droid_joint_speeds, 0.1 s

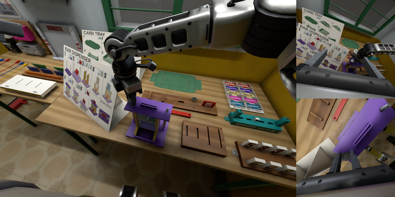R joints 105 -9 -109 78 -70 74 133, 393 110 193, 0 -1 -100, -78 -63 1, 27. L joints 17 60 51 137 -79 100 30, 320 315 446, 77 -41 -50, -33 -91 24, 110. Torso joints 435. Base. Camera 118 10 526, 65 8 -75, 12 -99 0

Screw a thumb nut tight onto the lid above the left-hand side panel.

[0.07, -0.05, -0.09, -0.02, 0.11, -0.07, 1.16, 1.00, 0.00, -0.01, 0.01, 0.00, 0.00, 0.01, -0.01, 0.00, 0.000, 0.000, 0.000, 0.00]
